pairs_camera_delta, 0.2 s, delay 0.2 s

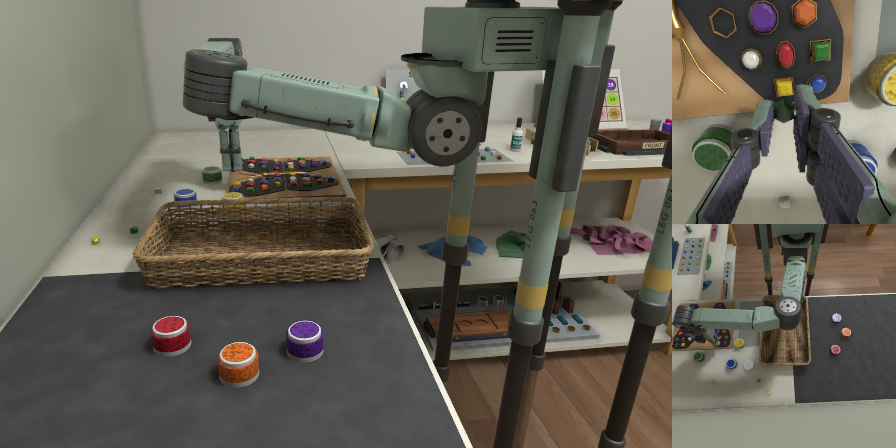R -245 -148 1236, -1 92 39, 1 39 -92, 16. Base. Camera 437, 0 -92 -40

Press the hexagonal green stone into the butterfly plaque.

position x=+63 y=-6 z=+54 rotation rx=+0.1 ry=-5.2 rz=-2.4 grip=-16 | base forward=+0 left=+0 turn_left=+0.0
